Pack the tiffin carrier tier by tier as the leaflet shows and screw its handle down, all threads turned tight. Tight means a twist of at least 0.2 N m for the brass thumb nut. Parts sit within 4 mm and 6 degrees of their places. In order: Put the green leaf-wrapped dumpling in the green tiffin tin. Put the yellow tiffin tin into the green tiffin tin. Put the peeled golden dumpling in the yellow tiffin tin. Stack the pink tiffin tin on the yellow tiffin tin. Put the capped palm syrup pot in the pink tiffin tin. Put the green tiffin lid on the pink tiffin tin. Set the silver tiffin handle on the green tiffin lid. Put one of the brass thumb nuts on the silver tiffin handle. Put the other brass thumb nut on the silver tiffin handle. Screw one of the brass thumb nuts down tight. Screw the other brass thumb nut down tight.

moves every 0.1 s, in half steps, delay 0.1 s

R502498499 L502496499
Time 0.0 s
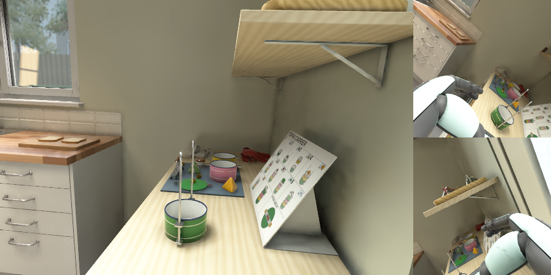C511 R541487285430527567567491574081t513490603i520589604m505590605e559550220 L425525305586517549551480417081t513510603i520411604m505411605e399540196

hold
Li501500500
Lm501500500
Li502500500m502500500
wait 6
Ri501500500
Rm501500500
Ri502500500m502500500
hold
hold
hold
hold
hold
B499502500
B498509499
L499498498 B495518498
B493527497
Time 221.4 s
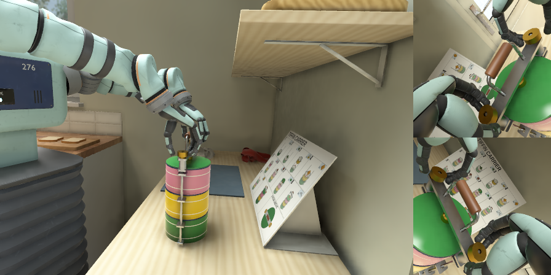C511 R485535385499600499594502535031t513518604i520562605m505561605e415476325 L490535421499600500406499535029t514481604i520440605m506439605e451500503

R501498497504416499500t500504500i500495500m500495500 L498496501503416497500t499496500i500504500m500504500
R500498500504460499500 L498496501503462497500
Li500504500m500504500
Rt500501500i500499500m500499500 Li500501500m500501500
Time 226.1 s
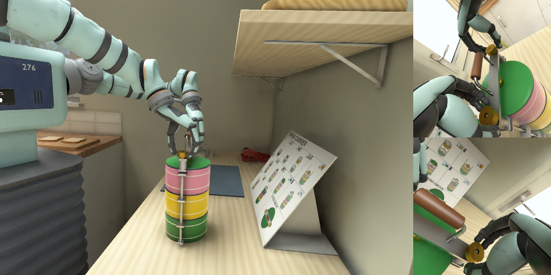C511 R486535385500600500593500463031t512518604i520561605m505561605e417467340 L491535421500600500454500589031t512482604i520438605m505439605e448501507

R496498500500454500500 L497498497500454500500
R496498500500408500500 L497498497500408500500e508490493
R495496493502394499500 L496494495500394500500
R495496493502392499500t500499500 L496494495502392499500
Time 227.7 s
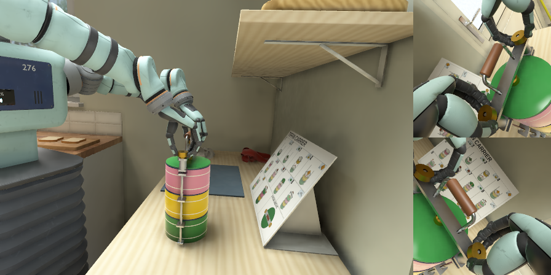C511 R486535386499600500600501501018t513525604i521555605m505556605e415470329 L490535421500600501424499565018t514475604i520445605m505444605e450499505

R497494497499564498500t502516495i498491497m500491497 L501494497496562500500t500484495i498510497m500511497
Rt502512497i498493498m501494498 L499494496497522499500t499486495m500509497
R496494495500504500500t502505499i498497499m501498499 Lt499488497i499507498m500507498
Rt502504499i498498499m501499499 Lt498491497i500505498m500505498
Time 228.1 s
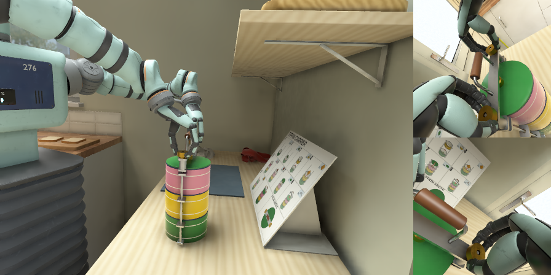C511 R486535385500600500593500463019t512523604i521554605m505555605e416465341 L491535421500600500454500589019t514476604i520445605m505445605e448501507

Rt502504499i498499499 Lt498493498i500504499m501504499
R496496500t502503499m500500499 Lt498493498m501503499
Rt500502500i500498500m500500501 Lt499496500i500502500m500502500
Rt499501500i501499500 Lt501499500i499500500m499500500
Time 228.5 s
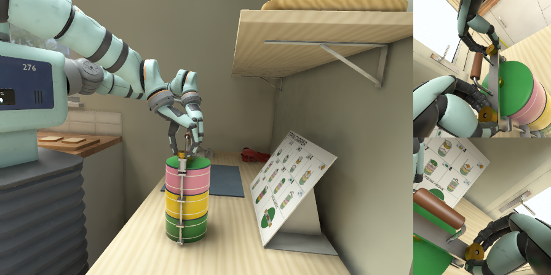C511 R486535385500600500593500463022t513522604i520556605m505556604e417465341 L491535421500600500454500589020t513477604i520445605m505445605e448501507

Rt499500500i501500500m500501500 Lt501500500i500499500m499499500
Rt500499500i500501500m500502500 Lt501501500i500498500m500499500
Rt500498500i500502500m500503500 Lt500502500i500497500m500498500
Rt500497500i500503500m500503500 Lt500502500i500497500m500497500
R496498500500476500500t500496500i500504500m500504500 L497498499500476500500t500504500i500496500m500496500
R496498500500432500500 L497498499503432501500i500496500
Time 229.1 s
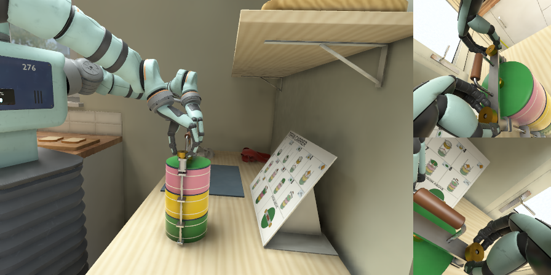C511 R486535385500600500594500465027t512519605i521559605m505559605e417465341 L491535421500600500452500588026t513480604i520442605m505441606e448501507

R497498497500402500500 L495496498503402501500t499502500m501498500
R496498495502392499500i499501500 L496496495500392500500
R498498494503390501500 L499496496499392498500
R500496496502392499500 L497496499501392497500
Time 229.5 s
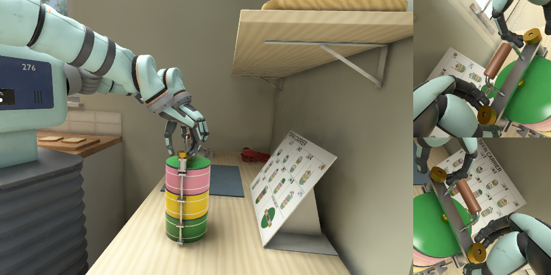C511 R485535385499600499593501536032t512517605i520562605m505561605e415473326 L490535421499600500406499534031t513483604i520438605m505439606e451498503

R500496500504416499500t500506500i500495500m500495500 L498496501501416497500t500494500i500505500m500506500
R498498501502460499500 L498494501501460497500
Ri500495500m500495500
Rt501505499i500497499m500498499 L494496502503502501500i500501500m500502499
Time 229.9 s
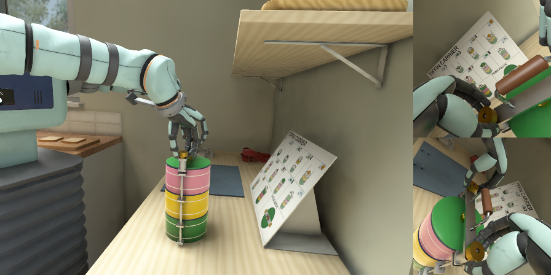C511 R486535385500600500565500576024t512521605i520558606m505557605e414485322 L491535421500600499401500486024t513479605i520442605m506442606e458495493

R494496500500526500500t501514496i499493498m500494498 L494496500503526501500t501490497i499503499m500505497
R495496498500568500500t503520493i499490497m500491496 L495498498500568500500t501483495i499507498m499508496e469528544
R496496500500596500500t503521493i499490497m499490496 L496498500500596500500t501484495i499508498
R496496501500606500500 L496496501500606500500t501485495i499507498m500510497
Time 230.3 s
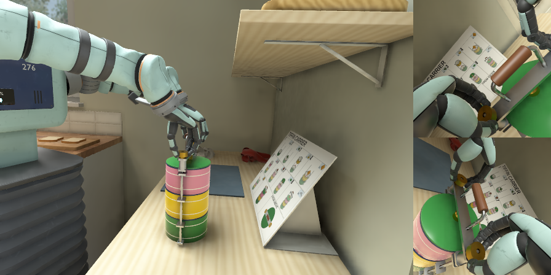C511 R486535385499600500587501550019t511525604i520556605m506556605e414479322 L490535421499600501402499520019t514475604i520444605m505443605e455498497

R496496501499608498500t504518494e510436577 L498496501497610499500t500485495i499507498
R497494499499610498500t506516495i498491498m500492497 L498496501497610499500t498486495
R497494497499586498500t507515495i498493498 L499494498497584499500t497487495
R497494497499542498500t507513496m500494498 L499494496497540499500t496489496i499506498m500509497
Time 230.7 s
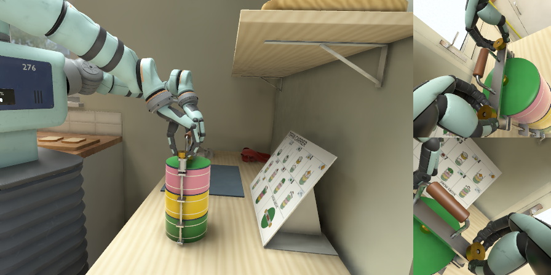C511 R486535386500600501596500473018t509524604i521555605m505555604e416465337 L491535422500600501446499584018t516474604i520444605m505444605e448499507

Rt507511497i499495499m500495499 Lt496492498i500504499m500506498
Rt508511497i499496499m500496499 Lt495494498i500502499m500505498
Rt507510498 Lt495492498i500503500
Ri499496499 Lt496490497
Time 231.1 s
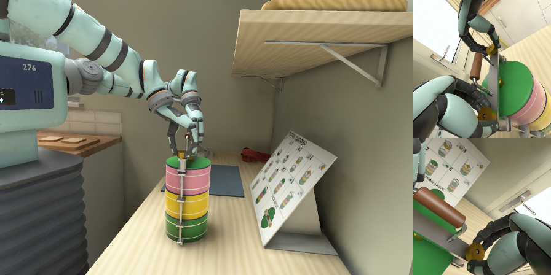C511 R486535385500600500593500463020t511523604i521556605m505555605e416464341 L491535421501600500454500589019t514476604i520445604m505444605e448500507

Rt502505499i499498499m500498499 Lt499495499i500501500m500503499
Rt499500500i500499500m500501500 Lt501500500i500500499m500501500
Rt499500500i500501500 Lt501501500i500499500m500499500
R497496499t499499500i500502500m500502500 Lt501502500i500498500m500498500
Rt500499499i500503500m500503500 Lt500502500i500497500m500498500
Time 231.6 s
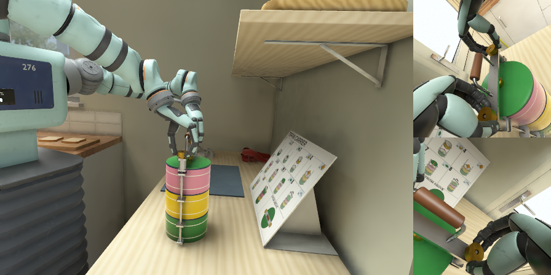C511 R486535385500600500593500463023t510521605i521556605m506556605e416464342 L491535421500600500454500589021t515477604i520445605m505443606e448500507

Rt500498499i500503500m500504500 Lt500502500i500496500m500497500
Rt500496499i500503500m500504500 Lt500503500i500496500m500497500
Rt500497500
Rt501498500i500502500
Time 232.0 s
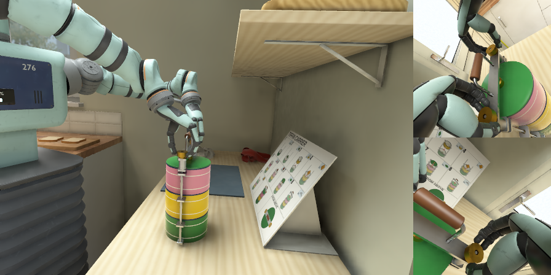C511 R486535385500600500593500463029t510518604i521560605m506560605e416464342 L491535421500600500454500589027t515480604i520440605m505440605e448500507

Rt502499501m500501500 Lt499502500
hold
Lt498502500i500499501
Rt501500500
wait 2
R497498499500478500500 L497498499501456502500e502496499
R497498499500456500500 L496498500501412502500
